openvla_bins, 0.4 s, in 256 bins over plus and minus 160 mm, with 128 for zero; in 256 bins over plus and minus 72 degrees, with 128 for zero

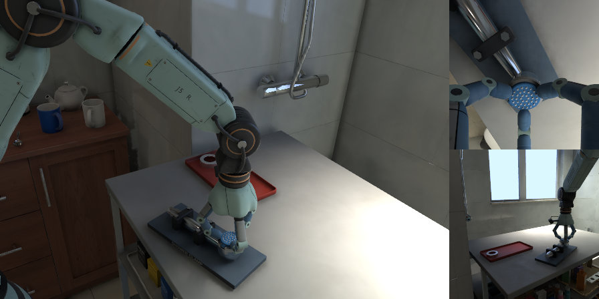R 12 188 772, -4 87 49, 98 14 -17, 36, tips 0 -26 132, 23 13 133, -22 13 132. Base. Camera 1462, 4 -87 -49

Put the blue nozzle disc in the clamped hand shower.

128 130 129 128 128 128 66 128 124 129 134 131 130 124 131 130 128 128 128
